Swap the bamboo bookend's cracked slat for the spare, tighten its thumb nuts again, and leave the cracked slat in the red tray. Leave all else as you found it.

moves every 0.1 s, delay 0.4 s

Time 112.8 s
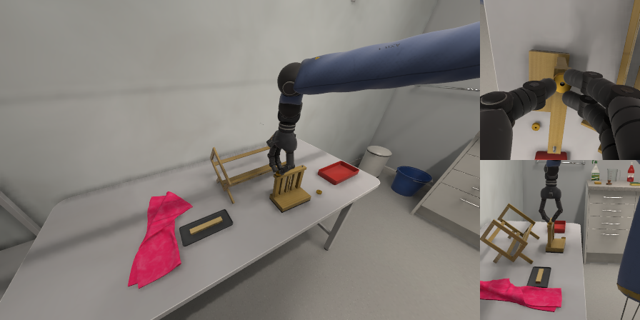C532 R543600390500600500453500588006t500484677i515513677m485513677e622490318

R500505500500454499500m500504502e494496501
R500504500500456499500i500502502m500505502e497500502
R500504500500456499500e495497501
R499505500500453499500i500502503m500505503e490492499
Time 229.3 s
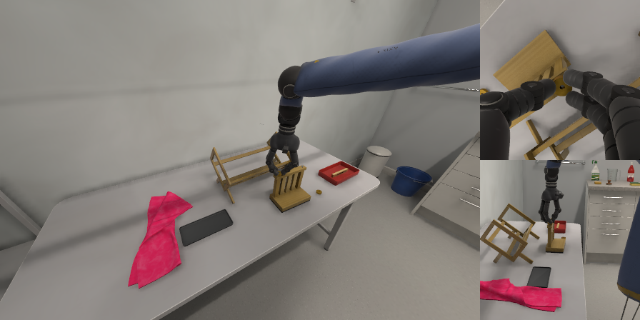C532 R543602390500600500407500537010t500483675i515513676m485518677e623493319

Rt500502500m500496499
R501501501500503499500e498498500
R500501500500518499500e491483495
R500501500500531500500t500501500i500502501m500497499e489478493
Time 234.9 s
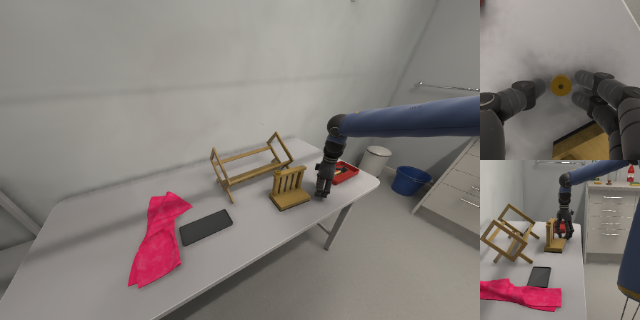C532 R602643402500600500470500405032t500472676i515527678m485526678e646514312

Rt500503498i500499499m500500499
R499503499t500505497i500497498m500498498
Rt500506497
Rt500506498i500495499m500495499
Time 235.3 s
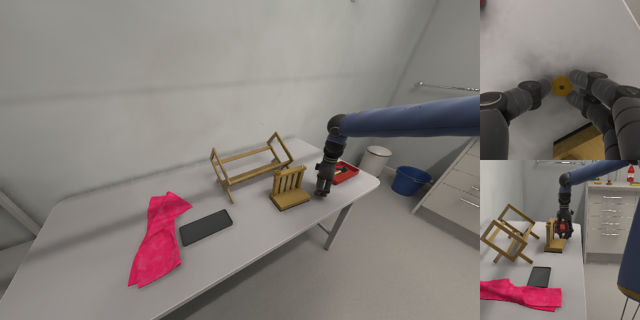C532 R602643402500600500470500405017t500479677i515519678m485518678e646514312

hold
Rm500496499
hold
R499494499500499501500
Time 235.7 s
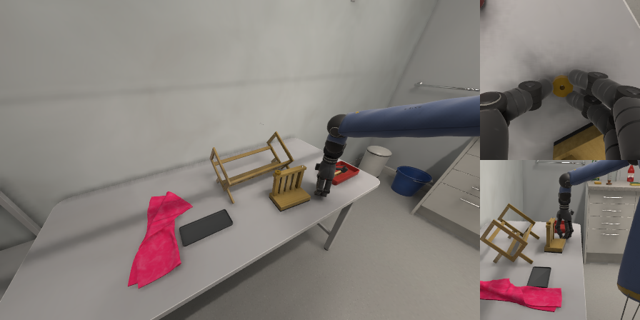C532 R602643402500600500470500405016t500480676i515519677m485519677e646514312

R499483499501496503500
R499471499503488508500
R500465498505478515500
R500467498508472518500
R500469499510470519500e528502468
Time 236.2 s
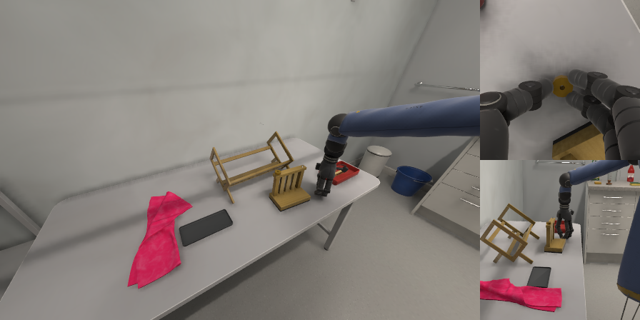C532 R602642402499600500471500404016t500480676i515519678m485518677e646514311

R497470499513468517500
R495469499516465515500
R493468498518463512500
R490466498521460507500
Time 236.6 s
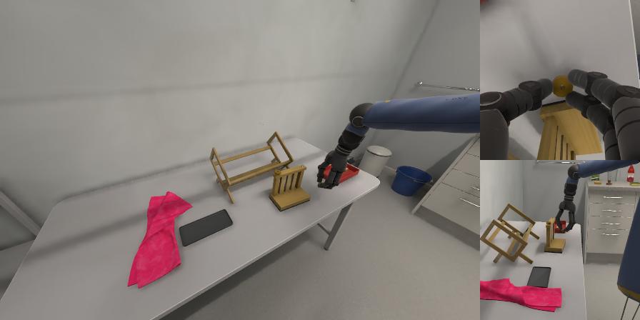C532 R601628402477597505505506400016t500480676i515519678m485518677e656511299

R486467498521459500500e493476494
R482468497520459492500e479461503
R478471497516462486500e473464511
R477475497512464483500i500494498e471475519
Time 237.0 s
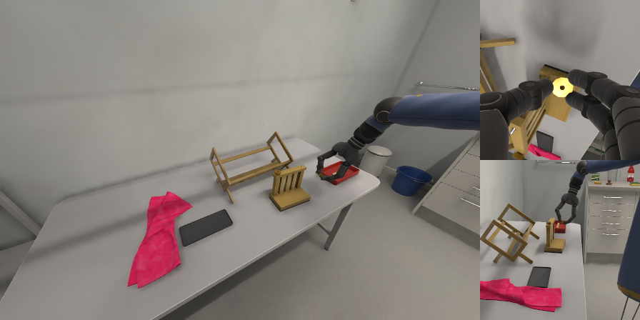C532 R598615402455589509551534421016t500480676i515519678m485518677e664510288

R475480497508467481500e461472525
R472484497505469479500e453470530
R469489496502470478500e445470533
R468497495500472479500
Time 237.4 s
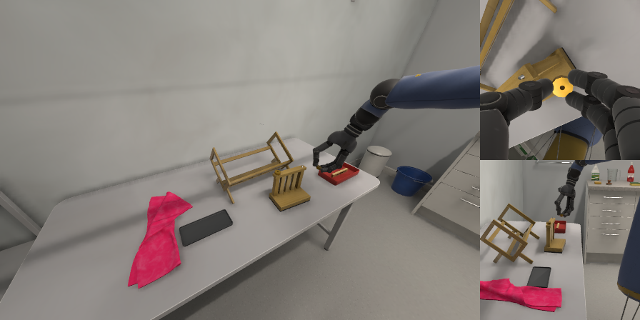C532 R591602401462592507589538476016t500480676i515519678m485518677e657496288

R476501497499480484500
R489500498
R498499498499499498500
hold
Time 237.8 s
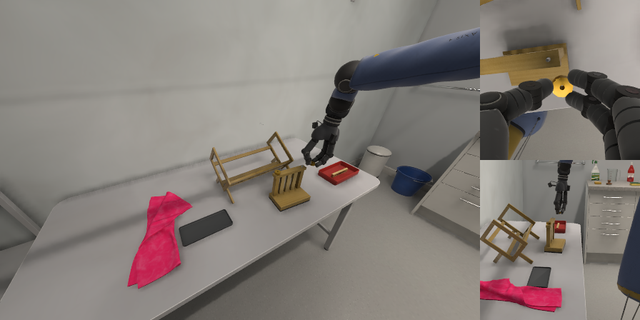C532 R580597399490599502597509524016t500480676i515519678m485518677e639483299

R498499500
hold
hold
hold
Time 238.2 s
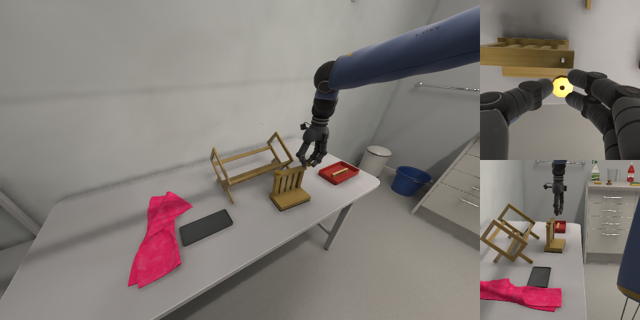C532 R576597398500600500593500536016t500480676i515519678m485518677e626476305

R496502507
R493505514
R492505514
R493503510
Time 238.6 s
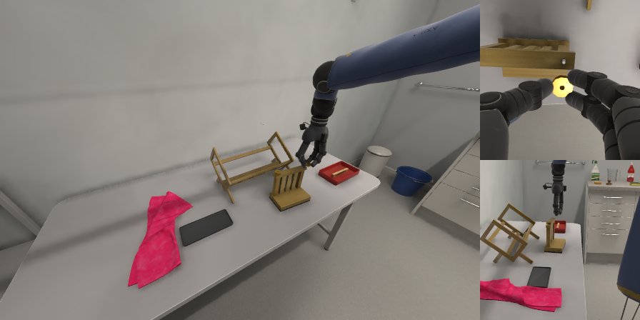C532 R576598399500600500593500536016t500480676i515519678m485518677e625476305

R496502504501500500500
R498502501
R499503499
R499503499
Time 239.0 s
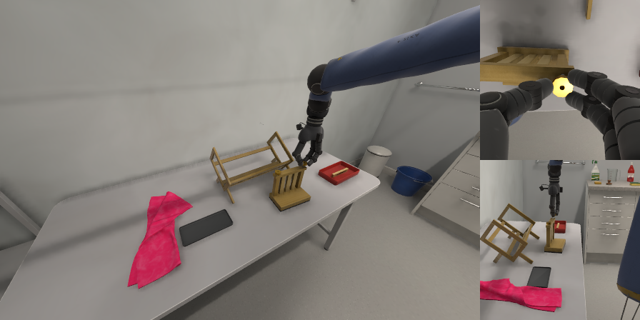C532 R574600404500600499593500536016t500480676i515519678m485518677e622478309

R499502499
hold
hold
R498498499
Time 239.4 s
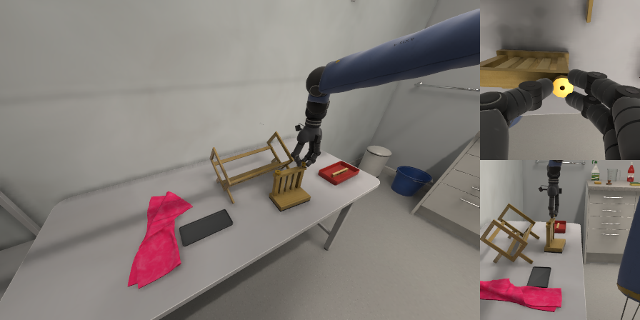C532 R573602405500600500593500536015t500480676i515518678m485518677e622479310

R498498499500503500500
R498499500500520500500
R498499500500539500500
R498499500500547500500
R499500500500549500500
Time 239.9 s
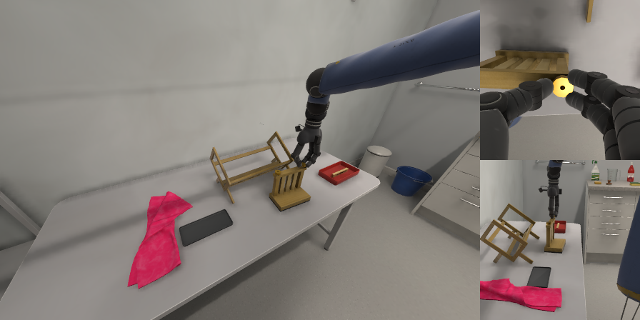C532 R573602405500600500593500536015t500480676i515519678m485518677e622480310

R499499500500550500500e508516506
R499499500500549500500
R499499500500549500500
R499499499500549501500
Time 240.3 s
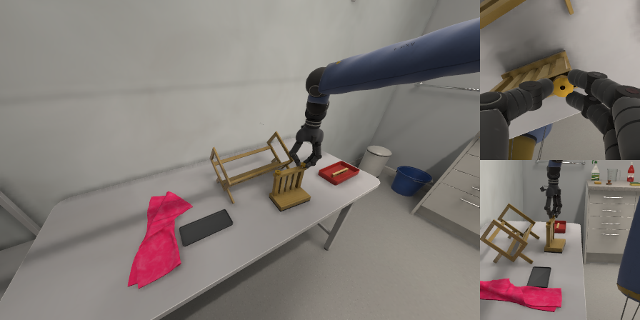C532 R573602405500600500599500488015t500481676i515519678m485519677e625485312

R499499499500548500500e505515505
R499499499500548500500
R498499499500549500500
R499499499500549501500e504514506
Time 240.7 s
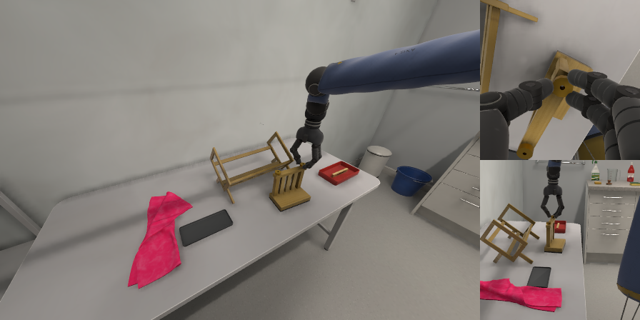C532 R573602406500600501564500423015t500480676i515519678m485518677e629491314

R499499499499548501500
R499499499499548500500
R499499499500547500500e503513505
R498499498500545500500
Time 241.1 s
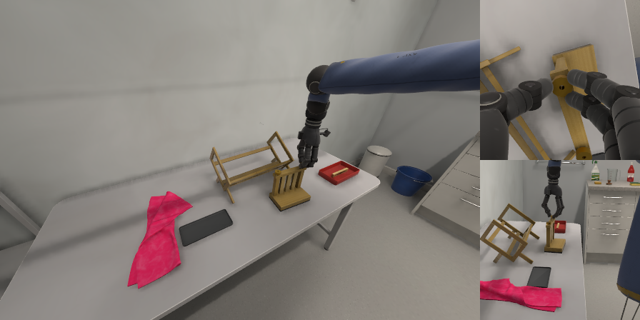C532 R574602406500600501495501400015t500480676i515518677m485518677e632497315

R498499498500543500500e499500501
R499499499500544500500e497495500
R498499498500546500500
R499499498500545501500e503508502
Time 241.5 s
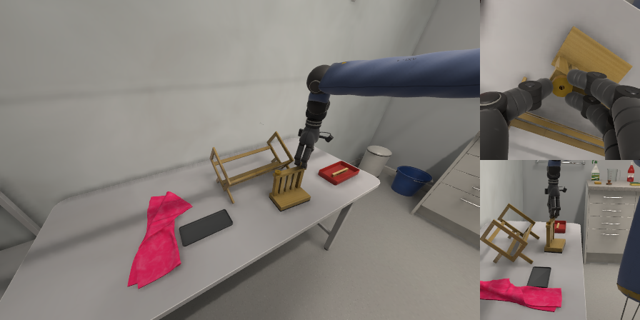C532 R574602406500600501429501430015t500480676i515518677m485518677e634502316

R499499499500544501500e499497499
R498498498500543500500e498498500
R498498498500543500500
R498499499500544501500e502506502
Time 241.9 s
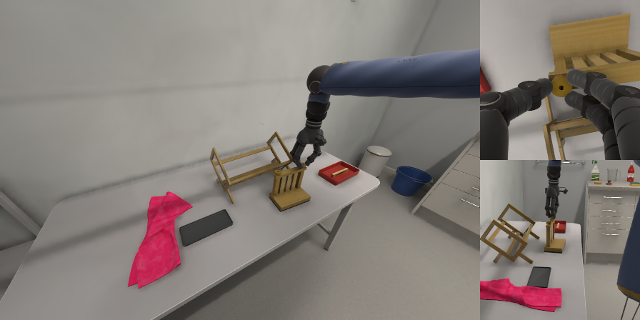C532 R574602405501600501400501490015t500479676i515517677m485517677e635502316

R498499498500544501500e498496500
R497498498500544500500
R497498499500545500500e502509503
R498499499500536501500t500503499i500498499m500498499
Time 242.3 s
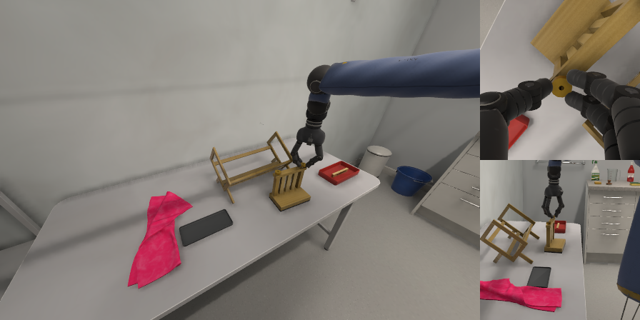C532 R574602405501600501416500554015t500479676i515517677m485518677e635502316

R498499499500517501500t500499500i500499500m500499500
R498499499500504500500t500498500i500501500m500501500
Rt500497500i500503500m500503500
R499499499t500497500i500504500m500503500
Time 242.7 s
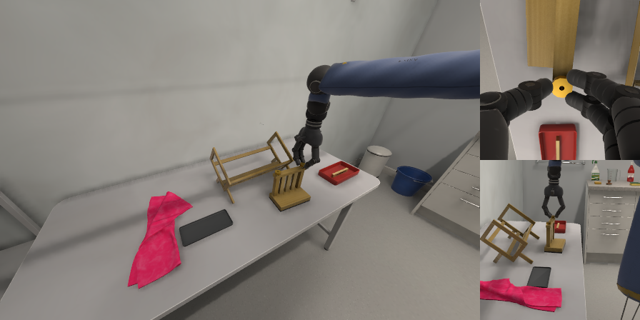C532 R574602405501600500469500595015t500480676i515518677m485518677e635502316

hold
Rt500499500m500501500
Ri500502500m500501500
R499494499t500499500i500502500m500502500e497493499
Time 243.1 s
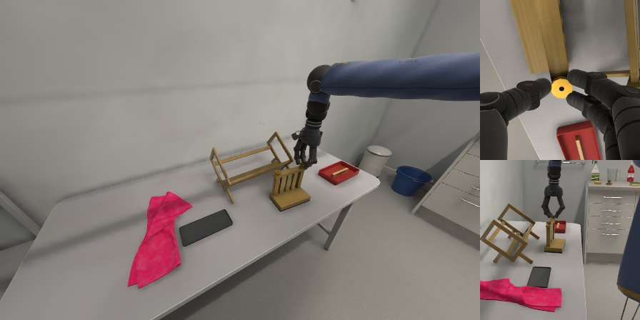C532 R574602404500600500485500599019t500477676i515519677m485520678e635504316

R499486498e492481496
R498484498m500502500e493482495
R498491499i500501500e496493499
Re498499501
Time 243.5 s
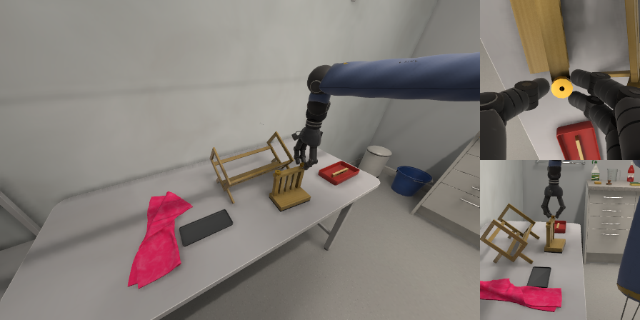C532 R574602404500600500484500599024t500475676i515522678m485522678e635504316

hold
hold
R499498499500481500500t500507500i500492500m500493500e491484497
R501498500500461500500t500503500i500498500m500498500
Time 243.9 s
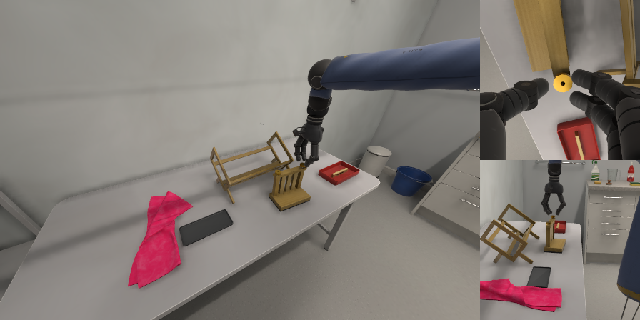C532 R574598404500600500484500599027t500474676i515524678m485524678e633497314

R501496500501455500500t500515494i500488496m500488496e491484496
R501499500500454500500t500504500i500496500m500496500e492487497
R500498500500454500500
R499499501501456500500t500498503i500500502m500500502
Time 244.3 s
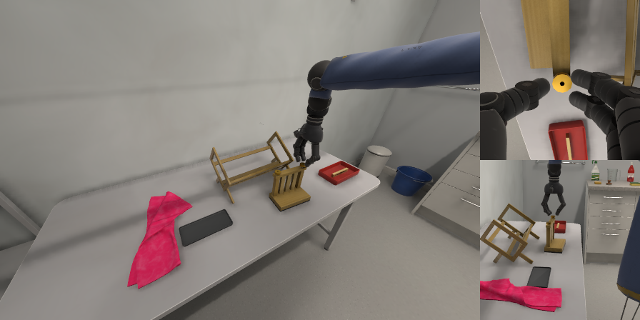C532 R574598404500600500464500593021t500478676i515521678m485521678e631493313

R499499500501459499500t500504499i500496499m500496499
R499498500500458499500t500500501i500499501m500500501
R499498501500455500500t500507497i500495498m500495498
R498498501501452500500t500499501i500501501m500500501
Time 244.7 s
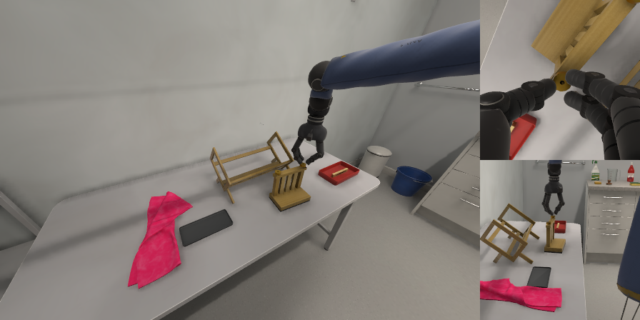C532 R575598405500600500412500548011t500483676i515516677m485517677e628486311

R499499500501451499500
R498498500500451499500i500502501e486487499
R497498501500451500500
R497498500500451500500e486487499
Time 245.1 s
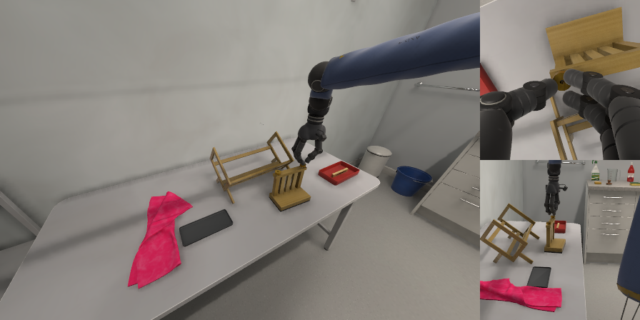C532 R575598405500600500401500483003t500487675i515513677m485513677e625482310

R498498500501451500500
R498498500501450500500e484486498
R498499500500449499500
R497498499500449499500
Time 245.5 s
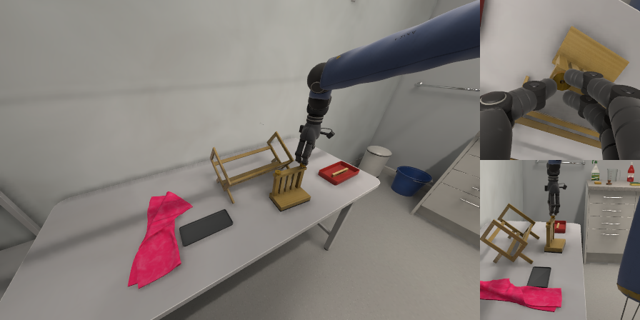C532 R574598406500600500440500420007t500485676i515514678m485515678e619476309

R497498499501449500500e483487497
R498498498501449500500
R498498498500449500500
R498498498500450500500
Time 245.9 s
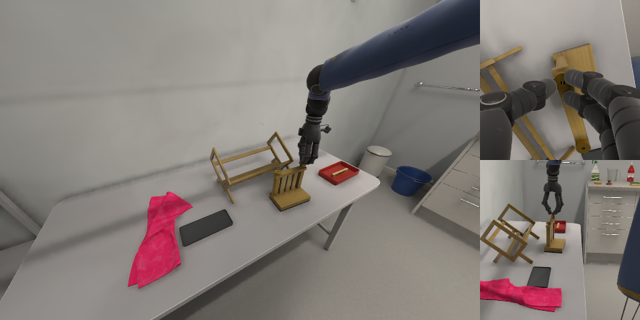C532 R574598406501600500514499401007t500485676i515514678m485515678e611469308

R498499498500452500500e492495500
R499499498501453500500e500501501
R500499498501453500500e503503501
R499499498500456500500e503504502
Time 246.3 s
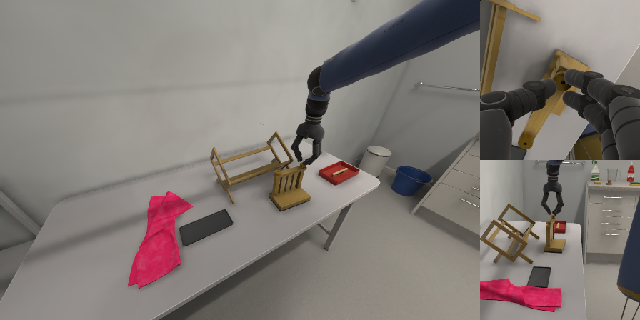C532 R573598406500600500580500440007t500485676i515514678m485515678e603462306

R498504498500473500500e505508506
R498509499500495500500e513515509
R499507500500521500500e521521510
R499506500500542500500
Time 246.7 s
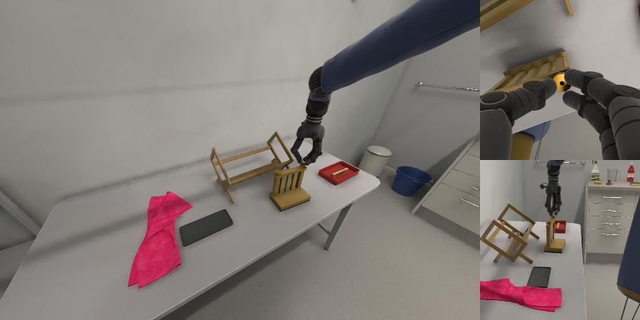C532 R573598405500600500600500508007t500485676i515514678m485515678e601460305

R499506501499551501500
R498505501499552501500i500502502m500502502
R498505500500552501500i500503502
R498505500500553500500m500502502
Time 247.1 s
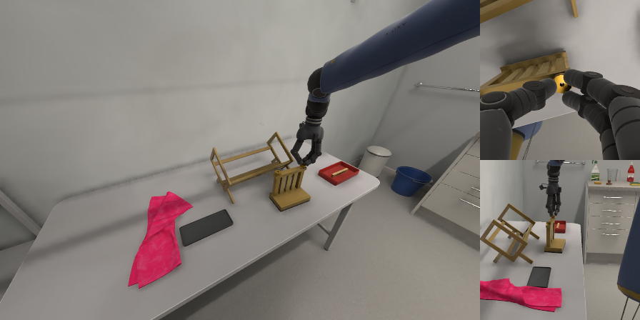C532 R574600406500600501600500501006t500485676i515513677m485514677e606464307

R499506500500553500500i500503502e516521508
R499506500500552501500i500504502m500502502e516520507
R499506500500551501500i500504502e517522506
R499506500500550500500e516522506
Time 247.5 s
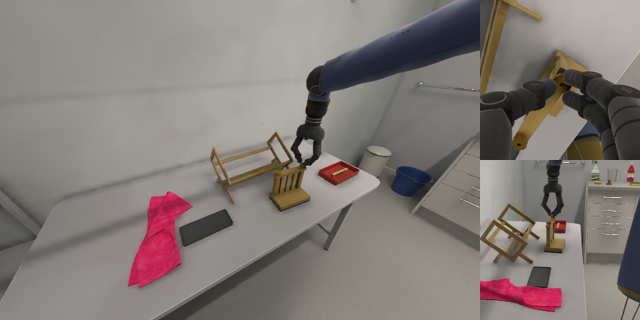C532 R574599406500600500571500430006t500485676i515513677m485514677e615472309

R499506500500550500500i500504502m500502502e515521506
R499506499500550500500m500503502e515521505
R500506499500550500500i500504502e514521505
R500506499500551500500e513520505
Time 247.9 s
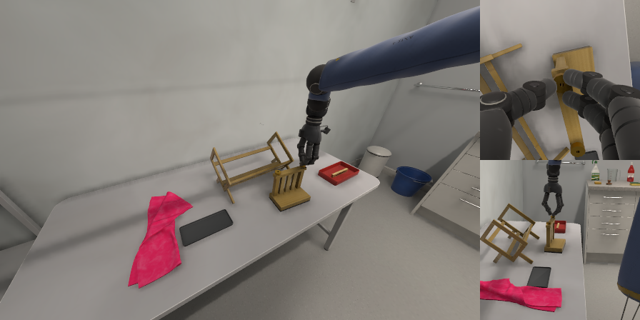C532 R574599406500600500502500400006t500484676i515513677m485514678e621479311

R500506499501550500500e512520505
R499506499501550500500i500505502e511519504
R499506499500550500500m500504502e509519505
R499506499499549499500i500505503m500504503e508518506
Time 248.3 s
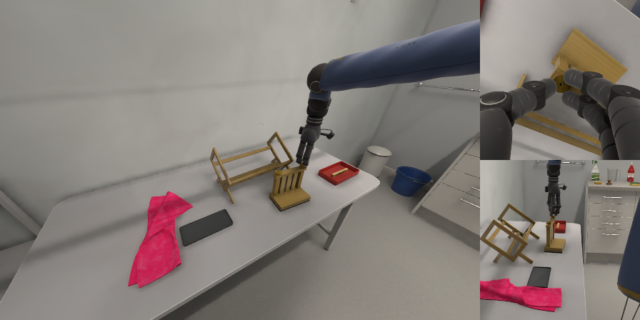C532 R575600406500600500433500426006t500484676i515514677m485514678e626486313

R499506498500548499500m500505503e507517506
R499506498500548499500e507517505
R499506498500548500500i500506503m500506503e506517505
R499507499499548500500e505516505
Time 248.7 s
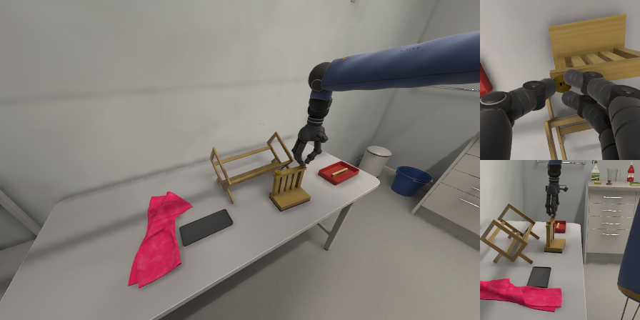C532 R575599406499600500400499491006t500484676i515514677m485513678e631492313

R498506499499548500500m500506503e504515506
R498507499499547499500i500507503e503515506
R498507498499544499500m500507503e500508504
R498504498499537500500e499502502
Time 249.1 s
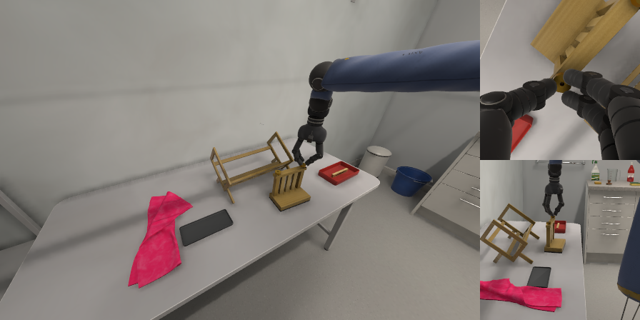C532 R575599405499600501419499559006t500484676i515514678m485513678e634497314

R499499499499520500500m500507503e497496500
R499496500m500507502
R499496499i500499499
Ri500496498m500498499
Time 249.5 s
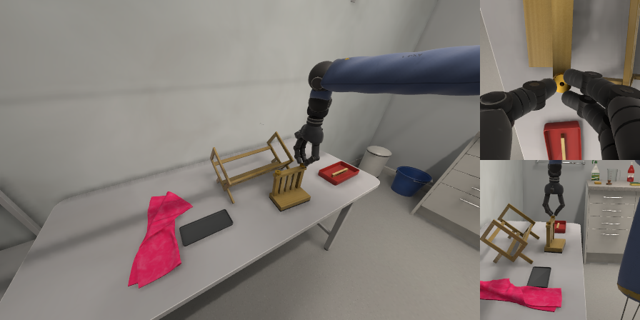C532 R574599405500600501473499596006t500484676i515514678m485514678e635501315

Ri500495498m500495498
Rm500495498
R499499500500493500500i500498499e494490499
R499499500500476500500e489478495
